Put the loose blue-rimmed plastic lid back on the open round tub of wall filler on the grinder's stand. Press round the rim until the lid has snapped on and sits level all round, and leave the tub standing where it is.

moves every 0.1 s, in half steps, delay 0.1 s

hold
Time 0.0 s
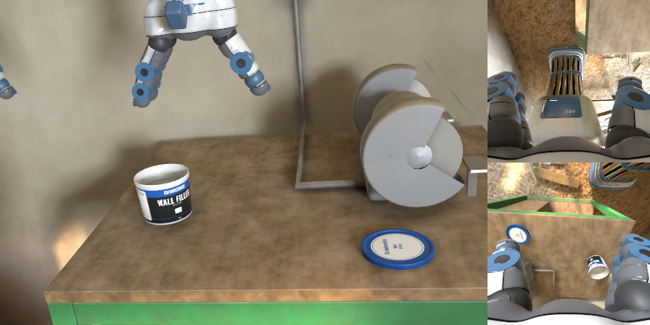C521 R484534412500600500401500513115t500428616i515570617m485570617e446438359 L388535453500600500599500487115t500572616i515429617m485429617e348443399

Rt500498499i500502499m500502499
Rt500493496i500508496m500508496
Rt500486490i500515491m500515491
Rt500483486i500518487m500518487
Rt500486487i500514488m500514488
hold
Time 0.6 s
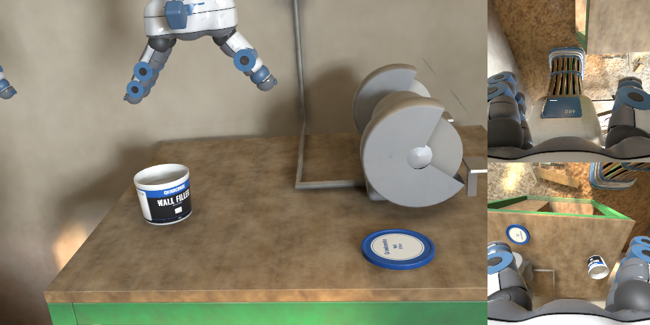C521 R484534412500600500401500513115t500415606i515585609m485585609e446438359 L388535453500600500599500487115t500572616i515429617m485429617e348443399

hold
Rt500496496
Rt500497498i500503497m500503497
R512510503504504498500t500503503i500497502m500497502
R530524509506512494500t500503503i500492506m500492506
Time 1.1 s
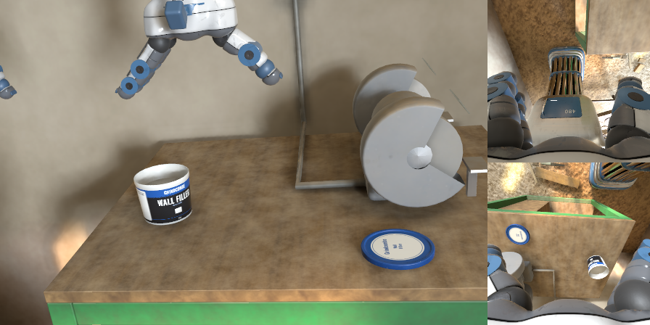C521 R484534412500600500401500513115t500412603i515588605m485588605e446438359 L388535453500600500599500487115t500572616i515429617m485429617e348443399

R552544514510520492500t500504504
R574562521516528489500t500504504i500495503m500495503
R585572526522532488500t500507505i500498501m500498501
R588574525523532486500t500504503i500501499m500501499
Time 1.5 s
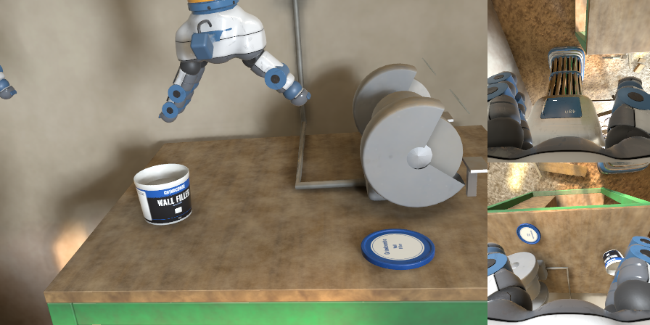C521 R494543416506600507404504528115t500415607i515579613m485579613e452442364 L388535453500600500599500487115t500572616i515429617m485429617e348443399

R588572525524532489500t500502501i500503497m500503497
R587572527525532490500
R587574527525532490500
R585574526527532491500
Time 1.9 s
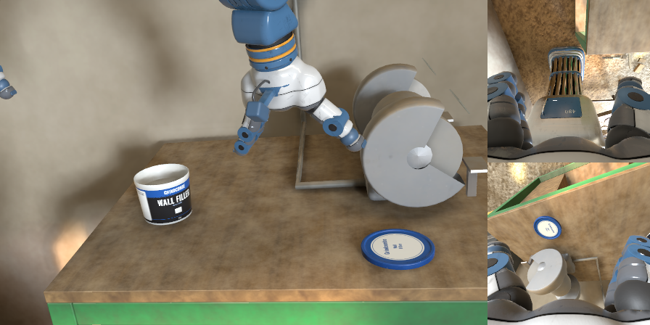C521 R516562422520595523416504554115t500419610i515577614m485577614e466458373 L388535453500600500599500487115t500572616i515429617m485429617e348443399

R584576528529532492500
R583578529528530494500
R573574527522522495500
R559566523514512497500
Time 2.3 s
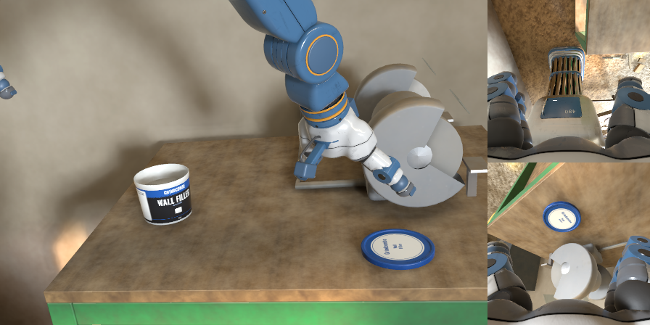C521 R535579428531588535431495572115t500419609i515578614m485578614e478478375 L388535453500600500599500487115t500572616i515429617m485429617e348443399

R541554521
R527540517
R514524511
hold
